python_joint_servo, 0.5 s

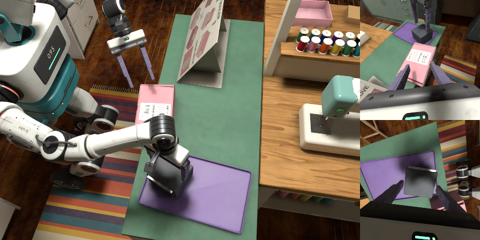R joints 97 24 -73 40 -102 108 129, 620 -293 116, 0 0 -100, -92 40 0, 112. L joints 122 40 -103 119 -86 45 30, 465 -7 171, 41 -58 -71, -82 -58 0, 70. Torso joints 217. Base. Camera 737 -615 1016, -11 48 -87, 98 18 -2
right.servo_j([1.702, 0.416, -1.270, 0.694, -1.772, 1.888, 2.243])
right.gripper.move(0.112)
left.servo_j([2.125, 0.703, -1.799, 2.080, -1.503, 0.777, 0.523])
left.gripper.move(0.070)
torso.move(0.217)
base.move(0.000, 0.000, 0.000)

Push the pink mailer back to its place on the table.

right.servo_j([1.683, 0.417, -1.271, 0.700, -1.774, 1.870, 2.248])
right.gripper.move(0.128)
left.servo_j([2.196, 0.413, -1.827, 2.244, -1.941, 1.009, 1.483])
